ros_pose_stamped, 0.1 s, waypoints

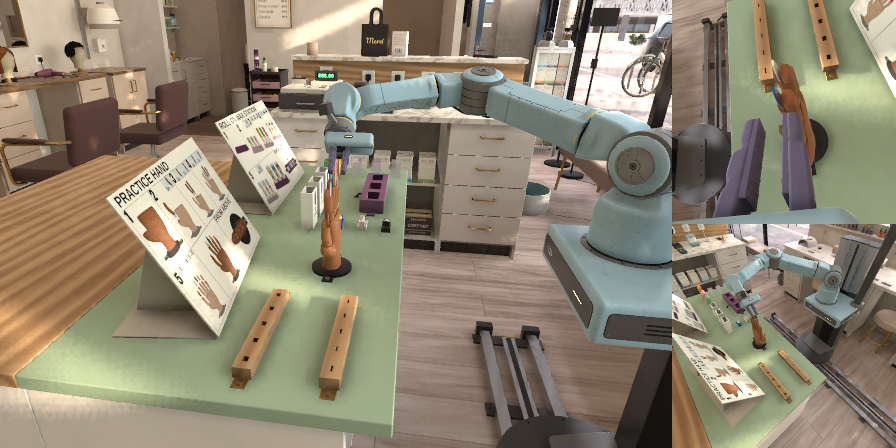R 649 -55 233, -1 82 -58, 100 0 -1, 15. Base. Camera 495 876 514, 14 -91 -40, -99 -16 0
pose: {position: {x: 0.6494, y: -0.0551, z: 0.2329}, orientation: {x: -0.628, y: -0.627, z: -0.323, w: 0.329}}
gripper: {position: 0.0150}
base: {forward: 0.0000, left: 0.0000, turn_left: 0.000}

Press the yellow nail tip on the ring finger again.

pose: {position: {x: 0.6499, y: -0.0551, z: 0.2645}, orientation: {x: -0.628, y: -0.628, z: -0.325, w: 0.326}}
base: {forward: 0.0000, left: -0.0002, turn_left: 0.000}
